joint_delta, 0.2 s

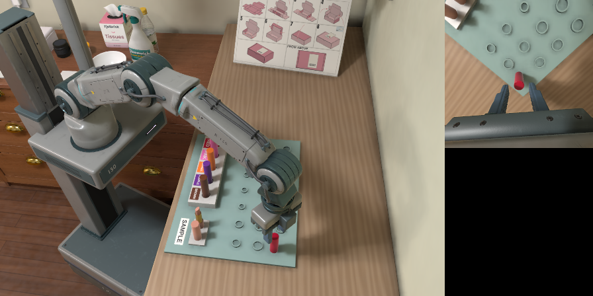R joints 6 55 -3 53 3 72 12, 731 -82 92, -1 1 -100, 34 94 0, 37. Torso joints 515. Camera 927 -548 912, -39 57 -72, 86 51 -6

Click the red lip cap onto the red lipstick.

R496502498520498472503500
